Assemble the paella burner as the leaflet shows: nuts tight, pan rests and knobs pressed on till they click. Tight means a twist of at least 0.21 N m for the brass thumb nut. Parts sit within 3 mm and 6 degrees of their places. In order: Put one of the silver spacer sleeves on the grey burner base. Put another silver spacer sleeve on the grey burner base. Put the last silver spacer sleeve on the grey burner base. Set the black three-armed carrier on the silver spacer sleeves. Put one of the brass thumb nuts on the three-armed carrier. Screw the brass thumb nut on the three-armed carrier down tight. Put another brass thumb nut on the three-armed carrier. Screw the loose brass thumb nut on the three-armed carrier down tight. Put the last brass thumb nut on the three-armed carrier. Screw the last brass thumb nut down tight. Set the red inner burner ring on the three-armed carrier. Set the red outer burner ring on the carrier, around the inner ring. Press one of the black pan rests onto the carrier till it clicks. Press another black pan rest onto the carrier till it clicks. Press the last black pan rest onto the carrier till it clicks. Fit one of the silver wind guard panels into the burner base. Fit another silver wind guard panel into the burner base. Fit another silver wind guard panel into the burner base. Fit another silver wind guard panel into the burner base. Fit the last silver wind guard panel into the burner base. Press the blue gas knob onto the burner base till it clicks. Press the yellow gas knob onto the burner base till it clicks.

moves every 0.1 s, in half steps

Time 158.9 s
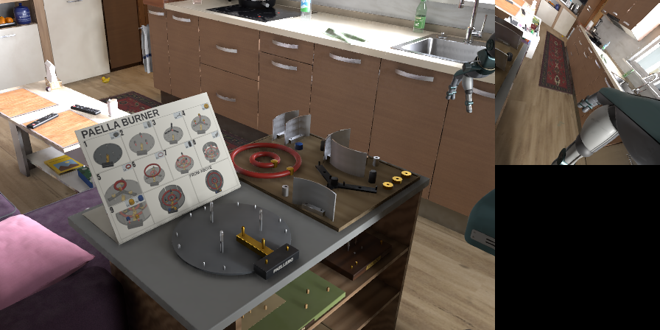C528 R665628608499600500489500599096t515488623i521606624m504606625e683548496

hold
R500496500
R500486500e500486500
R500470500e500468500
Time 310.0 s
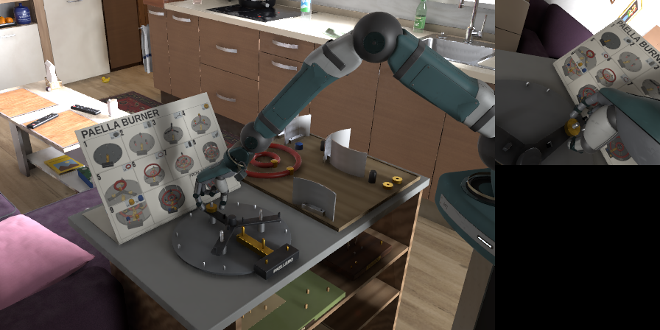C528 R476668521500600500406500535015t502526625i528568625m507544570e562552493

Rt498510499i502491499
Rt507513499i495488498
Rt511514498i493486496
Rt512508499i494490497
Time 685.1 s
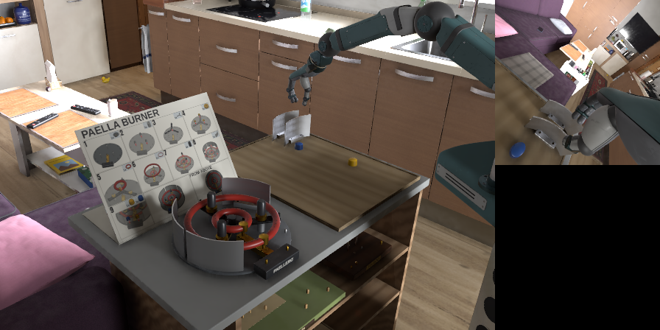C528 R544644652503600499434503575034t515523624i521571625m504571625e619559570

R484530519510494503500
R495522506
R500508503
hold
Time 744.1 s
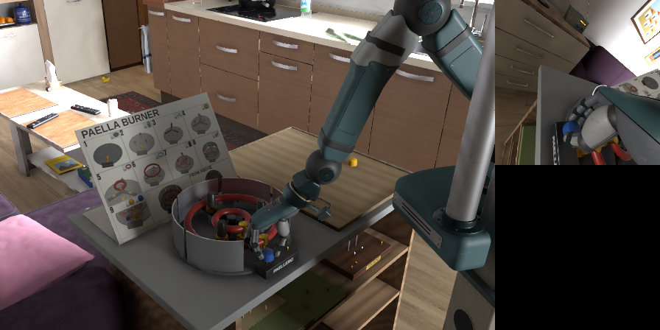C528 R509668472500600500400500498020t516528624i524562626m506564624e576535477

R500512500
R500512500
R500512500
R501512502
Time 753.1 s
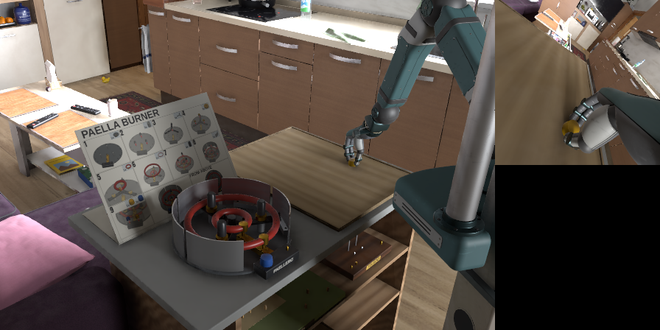C528 R587677605500600500469500595021t515528624i524564625m506563625e611545541

Ri498490497m500490496
hold
hold
R500474500
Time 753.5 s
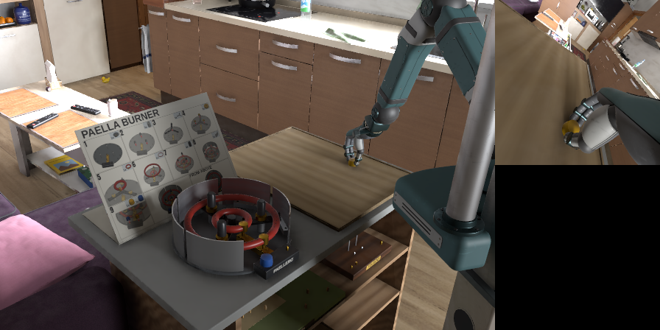C528 R587677605500600500469500595020t515528624i523563625m506563625e611545541

R500444500
R502416499
R500404497500500500500
R495396494
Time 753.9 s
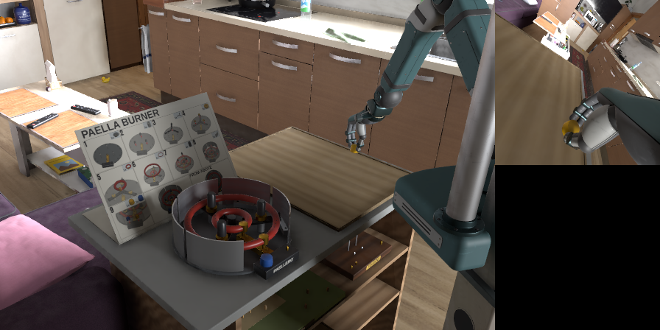C528 R587661605500600500469500595020t515528624i523563625m506563625e614536532

R489396481500496500500
R473418453500492500500
R460446425500486500500
R450474408499482498500
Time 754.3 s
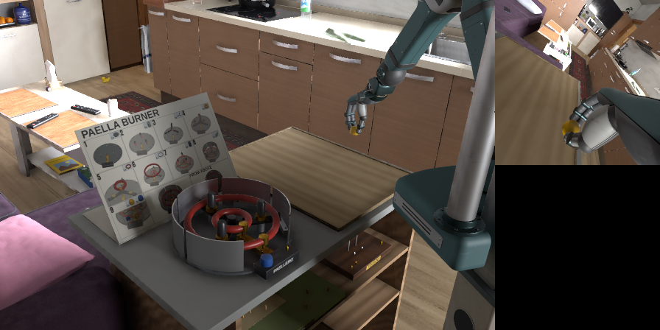C528 R582644596500600501464499593020t515528624i524563625m506563625e617525517

R444492399499478498500
R442502399498478501500t501518494
R440502397498478501500
R439502396498476501500
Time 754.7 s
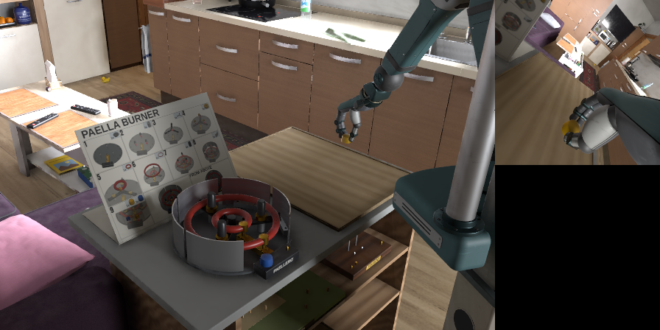C528 R571643575500600501450499586020t515528624i524563625m506563625e616521506

R439502396500472500500
R439502396500472500500
R440502393497472500500
R440502393497470500500
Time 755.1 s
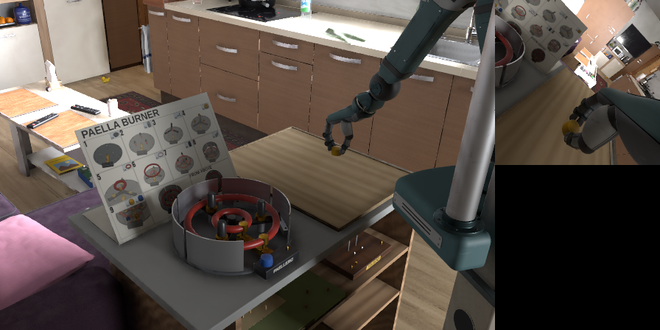C528 R560643555500600501434499575020t515528624i524563625m506563625e615518497

R439502391498468501500
R437502393498468501500
R439502391498468501500
R439500391498466501500
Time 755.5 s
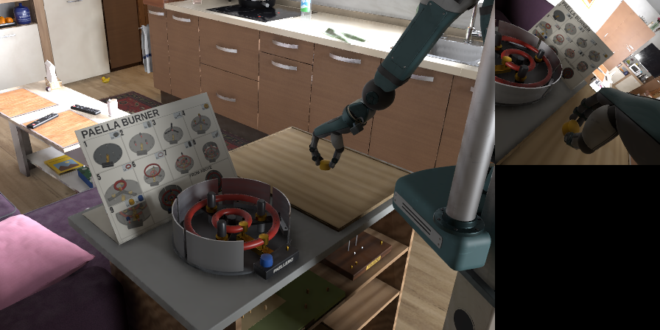C528 R550643536500600501420500560020t515528624i524563625m506563625e614517491

R439500391498466501500
R440502390498466501500
R439502389498466501500
R439502389498466501500
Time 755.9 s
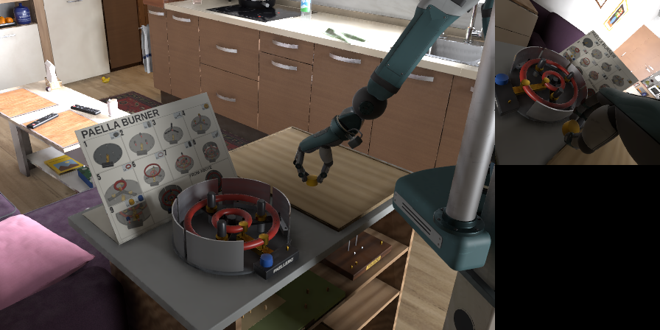C528 R539644516500600501408500539020t515528624i524563625m506563625e611518487

R439502389498468501500
R442508389497470500500
R446518396497472500500
R457544417498478501500
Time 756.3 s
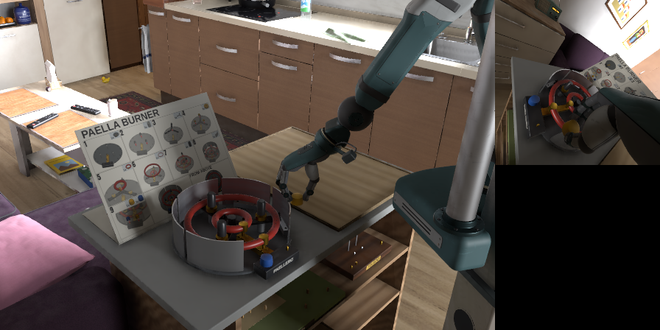C528 R526645492501600501401501516020t515528624i524563625m506563625e603519483

R471568442498486501500
R484576467498492501500
R495572484
R500558493
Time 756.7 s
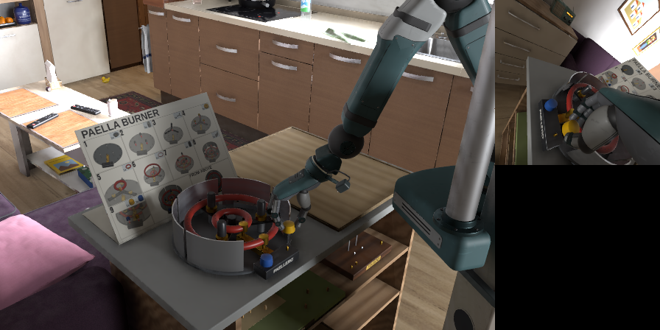C528 R522659485501600501400501509020t515528624i524563625m506563625e588527483

R500546497
R499526498
hold
hold
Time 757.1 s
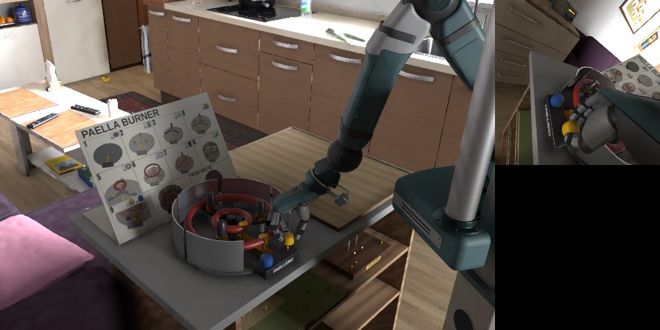C528 R522665485500600500400500509020t515528624i524563625m506563625e582530483

hold
R500502500
R500504500
R500506500
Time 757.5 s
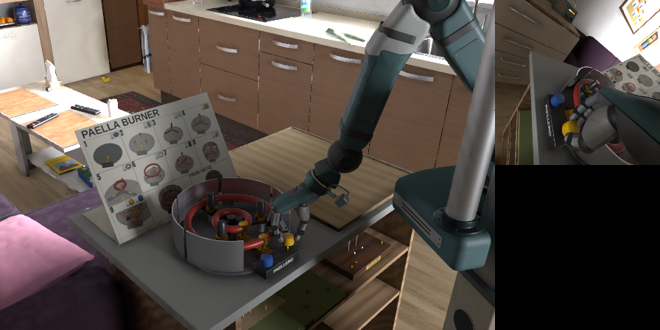C528 R522666485500600500400500509020t515528624i524563625m506563625e582531483

R498508501
R498510501
R501510502
R501510502
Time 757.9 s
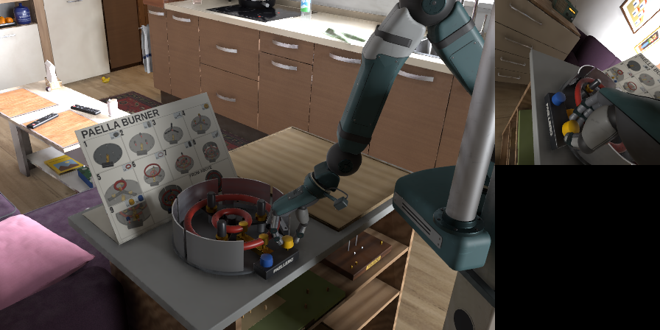C528 R522668485500600500400500509020t515528624i524563625m506563625e580532483

R500512500
R500512500
R500512500
R500512500
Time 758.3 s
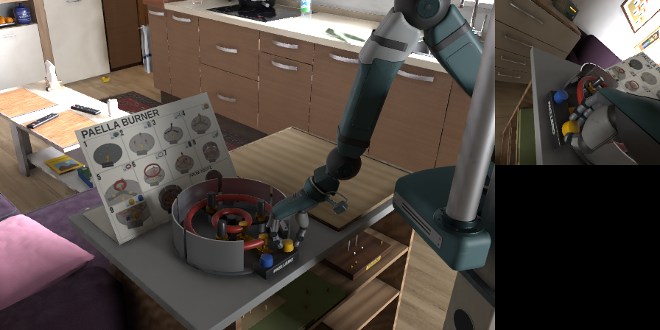C528 R522671485500600500400500509020t515528624i524563625m506563625e578534483

R500512500
R500512500
hold
R500500500500500500500
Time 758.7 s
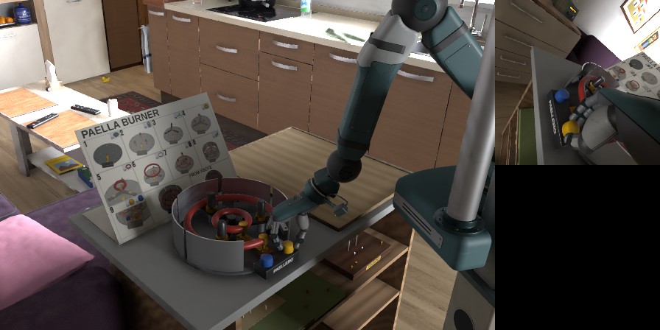C528 R522672485499600500400499509020t515527624i523563625m506562625e576535484

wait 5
Rt501518495m500492497
R501500502t500509498i500496499m500496499
R502500499t500499500i500501500m500501500
R502500499t500498500i500502500m500502500
R502498499t500496500i499504500m500504500
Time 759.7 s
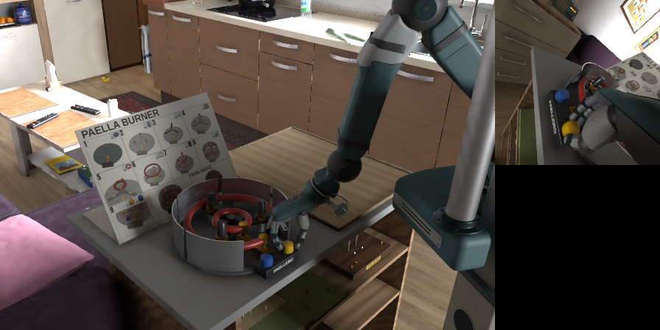C528 R522671485499600500400499509023t515526624i524564625m506564625e577535483

R502494499t500496500m500504500
R502488499t500498500
R502486499i500501500
R503484498t500501500i500502500m500503500
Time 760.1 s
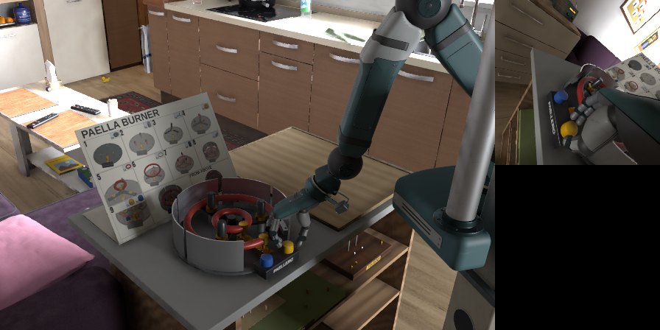C528 R522669484500600500400500509030t515523624i523567625m506568625e579533483

R504476495i501503500
R505468494500498500500
R509456491
R510450490499498498500
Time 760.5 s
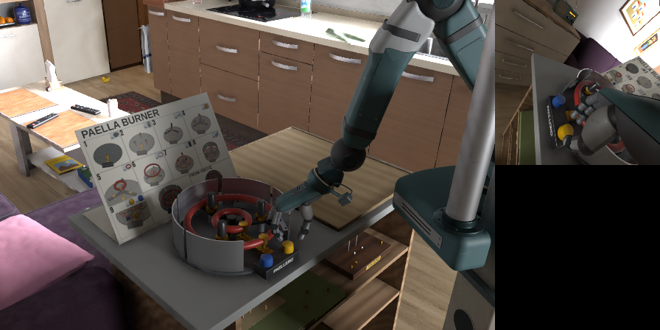C528 R523663483499600500400499508032t515524624i524570625m506570625e585528482

R505446494
R502442496t500499500i500501500m500501500
R504436495500498500500
R509430491t500493500i500506500m500506500
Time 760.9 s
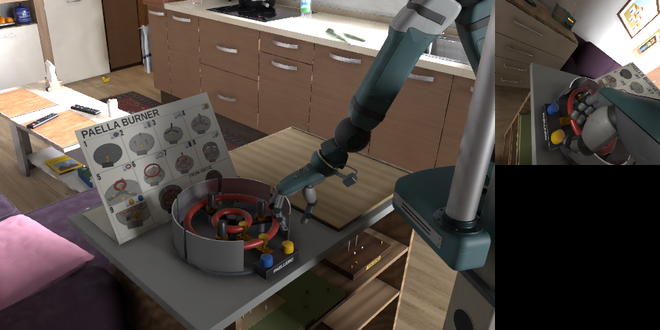C528 R524651482500600500400500507033t515523624i524571625m506571625e597522481

R514434485500496500500i500506500m500506500
R519444479499494498500i500505500m500506500
R519454479499494498500t501495500i500505500m500505500
R516464481499496498500
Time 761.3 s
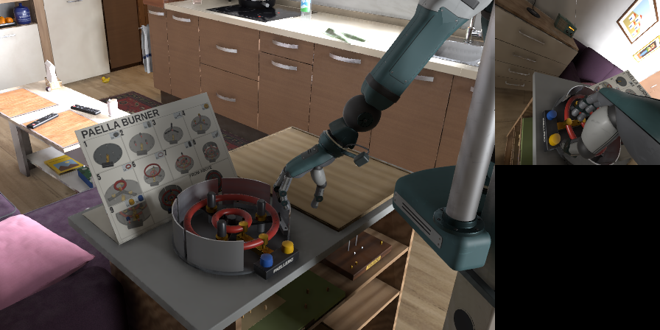C528 R527640479500600500400500504045t515517624i524577625m506577625e611517479

R511480487
Rm500501500
hold
hold
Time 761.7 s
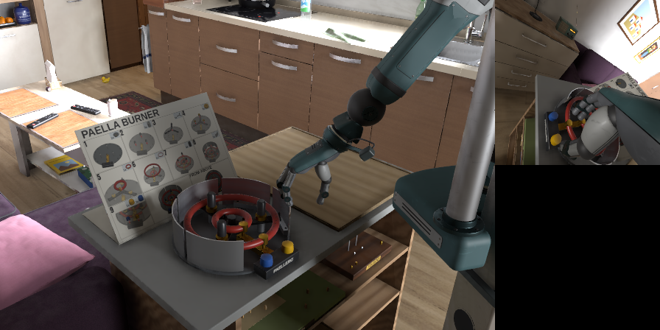C528 R529636477501600500400501503051t515514624i524580625m507580625e615516479

hold
hold
hold
hold
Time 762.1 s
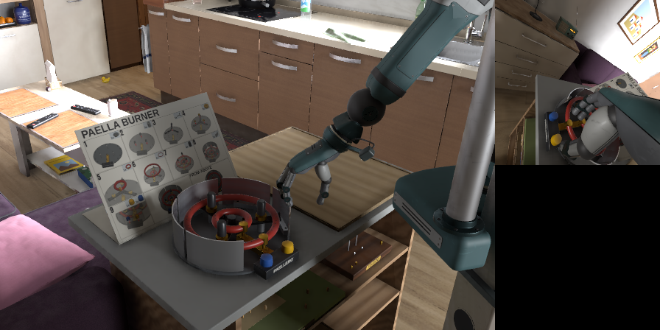C528 R529636477501600499400501503051t515514624i524580625m507580625e615516479

hold
hold
hold
hold
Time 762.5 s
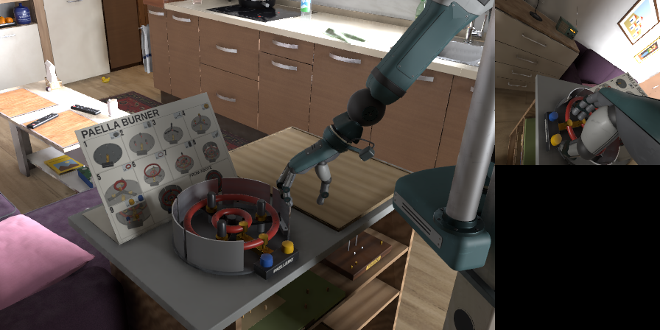C528 R529636477501600499400501503051t515514624i524580625m507580625e615516479

done
